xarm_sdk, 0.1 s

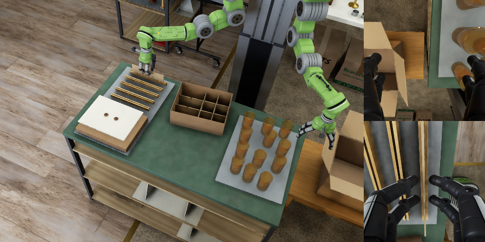R 348 -528 76, 0 0 -100, -100 0 0, 14, tips 19 -15 146, 18 15 147, -18 15 146, -18 -16 147. L 482 425 177, 0 0 -100, 0 -100 0, 126, tips 18 74 147, 18 -74 147, -18 -74 147, -18 74 147. Base. Camera 1588 208 1482, -56 -23 -79, -42 91 3
right.set_servo_cartesian([347.7, -527.7, 76.4, -179.8, -0.3, -89.9])
right.set_gripper_position(97)
right.move_thumb(18.7, -15.0, 146.5)
right.move_index(18.4, 15.3, 146.6)
right.move_middle(-18.4, 15.3, 146.2)
right.move_ring(-18.4, -15.6, 147.1)
left.set_servo_cartesian([482.2, 424.7, 177.1, -179.9, 0.1, -0.1])
left.set_gripper_position(850)
left.move_thumb(18.4, 74.0, 146.6)
left.move_index(18.4, -74.1, 146.5)
left.move_middle(-18.4, -74.1, 146.5)
left.move_ring(-18.4, 74.1, 146.5)
base.move(0.0, 0.0, 0.0)

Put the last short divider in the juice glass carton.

right.set_servo_cartesian([347.8, -527.6, 76.3, -179.8, -0.3, -89.9])
right.set_gripper_position(57)
right.move_thumb(18.7, -10.0, 146.5)
right.move_index(18.4, 10.3, 146.6)
right.move_middle(-18.4, 11.3, 146.2)
right.move_ring(-18.4, -9.6, 146.1)
left.set_servo_cartesian([482.3, 424.7, 177.0, -180.0, 0.2, -0.1])
base.move(-0.1, 0.0, 0.0)
